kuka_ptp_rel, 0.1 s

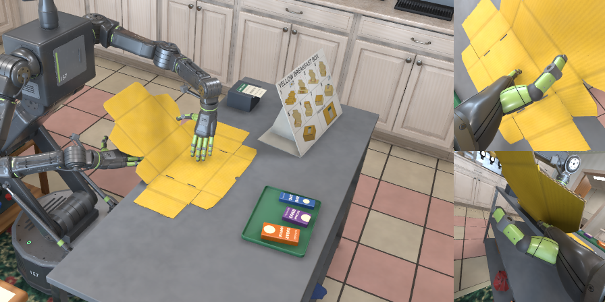R joints 2 39 -16 117 75 -52 -25, 390 -117 804, 6 45 -89, 62 68 39, 91, tips 116 43 48, 27 145 95, 4 153 101, -17 142 101, -38 123 85. L joints 82 7 -75 42 74 -92 -56, 596 128 880, 0 60 -80, -1 80 60, 89, tips 116 -43 47, 27 -143 97, 3 -151 104, -18 -145 97, -38 -123 85. Torso joints 374. Base. Camera 1255 -1318 1946, -30 76 -58, 90 42 8

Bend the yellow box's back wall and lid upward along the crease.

R: PTP_REL {A1 1.20, A2 -0.85, A3 -0.65, A4 3.03, A5 -6.67, A6 -2.99, A7 8.44}
R: GRIP(92.3)
R: SET_middle({middle_x 1.0, middle_y -0.8, middle_z 1.6})
R: SET_little({little_x -2.3, little_y -0.5, little_z -0.3})
L: PTP_REL {A1 0.00, A2 0.01, A3 0.00, A4 0.05, A5 -0.01, A6 -0.01, A7 0.04}
L: GRIP(89.7)
L: SET_middle({middle_x 0.6, middle_y -2.3, middle_z -2.3})
